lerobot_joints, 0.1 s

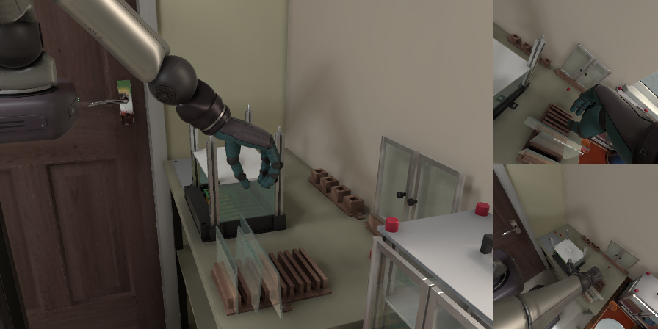R joints 83 55 47 113 -23 -2 -37, 467 -259 206, 12 1 -99, 99 -1 12, 15, tips 15 31 125, 21 62 126, 4 62 125, -13 62 121, -28 65 109. Torso joints 838. Base. Camera 245 -941 506, 27 90 -35, 96 -29 -1
{"j1.pos": 83.4, "j2.pos": 54.5, "j3.pos": 46.8, "j4.pos": 112.9, "j5.pos": -22.7, "j6.pos": -2.4, "j7.pos": -37.0, "grip.pos": 16, "thumb_x.pos": 15.0, "thumb_y.pos": 31.4, "thumb_z.pos": 124.7, "index_x.pos": 20.9, "index_y.pos": 61.8, "index_z.pos": 125.7, "middle_x.pos": 4.5, "middle_y.pos": 61.9, "middle_z.pos": 125.4, "ring_x.pos": -12.6, "ring_y.pos": 62.2, "ring_z.pos": 121.4, "little_x.pos": -28.0, "little_y.pos": 64.7, "little_z.pos": 109.4, "t1.pos": 838.4, "forward.pos": 0.0, "left.pos": 0.0, "turn_left.pos": 0.0}

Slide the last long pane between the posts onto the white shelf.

{"j1.pos": 85.9, "j2.pos": 65.9, "j3.pos": 45.1, "j4.pos": 107.0, "j5.pos": -28.4, "j6.pos": -3.6, "j7.pos": -41.7, "grip.pos": 16, "thumb_x.pos": 15.0, "thumb_y.pos": 30.8, "thumb_z.pos": 124.7, "index_x.pos": 21.0, "index_y.pos": 61.8, "index_z.pos": 125.8, "middle_x.pos": 4.4, "middle_y.pos": 61.8, "middle_z.pos": 125.4, "ring_x.pos": -12.6, "ring_y.pos": 61.9, "ring_z.pos": 121.5, "little_x.pos": -27.9, "little_y.pos": 64.5, "little_z.pos": 109.3, "t1.pos": 838.4, "forward.pos": 0.0, "left.pos": -0.1, "turn_left.pos": 0.0}
